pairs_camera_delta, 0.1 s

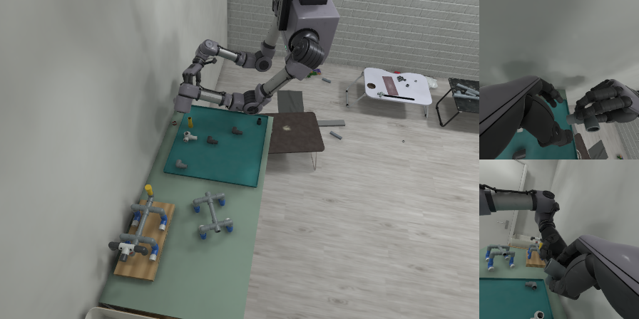R -237 -359 1649, 0 97 24, -54 20 -82, 20, tips 15 28 125, 22 63 125, 5 63 125, -12 43 55, -28 40 50. L -256 -312 1619, 45 -33 83, 86 -9 -50, 55, tips 15 -12 124, 24 -82 125, 5 -82 125, -11 -40 66, -27 -38 59. Base. Camera 1428, 3 -57 -82

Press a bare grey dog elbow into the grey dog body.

R: position x=+0 y=+1 z=-1 rotation rx=-0.1 ry=+0.0 rz=+0.0 grip=-15 thumb thumb_x=+2 thumb_y=+22 thumb_z=-7 index index_x=-1 index_y=-11 index_z=-3 middle middle_x=+0 middle_y=-9 middle_z=-4 ring ring_x=+0 ring_y=+0 ring_z=+0 little little_x=+0 little_y=+0 little_z=+0 | L: position x=+0 y=+1 z=-1 rotation rx=-0.1 ry=+0.0 rz=+0.0 grip=+1 thumb thumb_x=+0 thumb_y=+0 thumb_z=+0 index index_x=+0 index_y=+0 index_z=+0 ring ring_x=+0 ring_y=+0 ring_z=+0 little little_x=+0 little_y=+0 little_z=+0 | base forward=+3 left=+19 turn_left=+0.2
